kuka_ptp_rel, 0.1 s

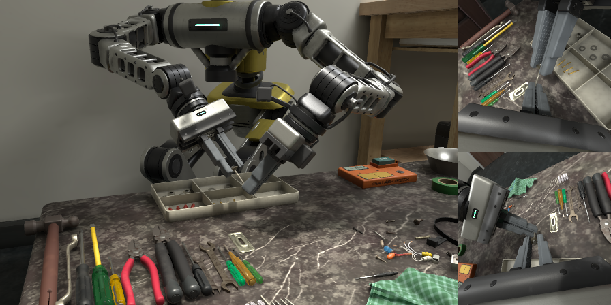R joints 79 -11 -98 58 -92 30 -163, 498 260 522, 23 72 -65, 80 -52 -29, 13. L joints 31 52 -23 86 86 -76 -86, 508 302 496, 29 -54 -79, -94 -1 -34, 2. Torso joints 19. Camera 1112 553 739, -87 -42 -27, -44 90 0

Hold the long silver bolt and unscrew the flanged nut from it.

R: PTP_REL {A1 -0.10, A2 0.01, A3 0.20, A4 -0.12, A5 0.30, A6 0.17, A7 -0.53}
R: GRIP(0.1)
L: GRIP(0.0)
